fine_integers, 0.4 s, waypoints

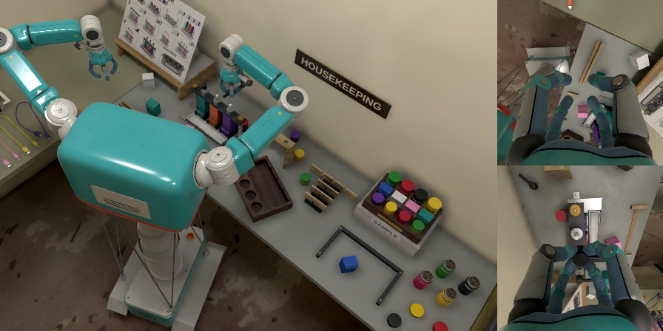R 447 -163 273, 0 0 -100, -33 94 0, 15, tips 0 -14 122, 15 0 122, 0 15 123, -14 0 123. L 365 321 271, 1 -1 -100, 73 68 0, 35, tips 0 24 123, 24 0 123, 0 -24 123, -24 0 123. Base. Camera -683 -554 1545, 54 15 -83, 32 -95 4
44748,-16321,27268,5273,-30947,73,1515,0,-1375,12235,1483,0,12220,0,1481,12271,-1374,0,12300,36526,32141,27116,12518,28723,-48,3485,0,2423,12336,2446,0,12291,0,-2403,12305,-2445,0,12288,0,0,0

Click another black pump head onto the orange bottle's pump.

44826,-16443,27203,5270,-30945,65,24,0,780,10833,-1518,0,10116,0,-1669,10021,1728,0,9901,36761,32088,27050,12668,28688,-75,3547,0,2447,12344,2457,0,12287,0,-2459,12300,-2457,0,12284,-99,-165,292
